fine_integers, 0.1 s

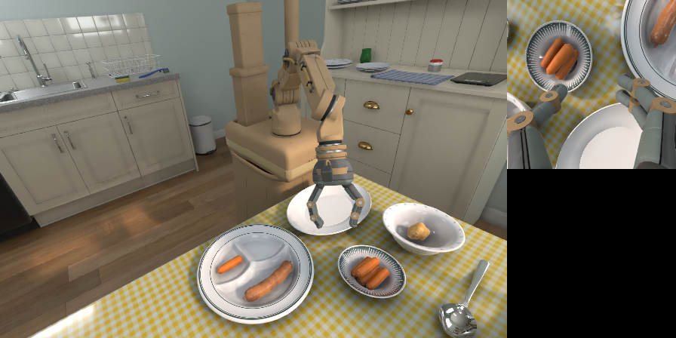R 492 -249 98, 39 -26 -88, -77 -61 -16, 49, tips 0 -32 123, 10 32 123, -10 32 123. Camera 732 -586 458, -73 46 -50, 57 81 -8
49172,-24947,9831,26673,-13513,7450,4938,0,-3208,12267,967,3172,12337,-967,3169,12341

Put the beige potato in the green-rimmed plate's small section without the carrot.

50393,-22020,10133,27809,-11459,7034,4997,0,-3238,12270,967,3207,12340,-967,3204,12344
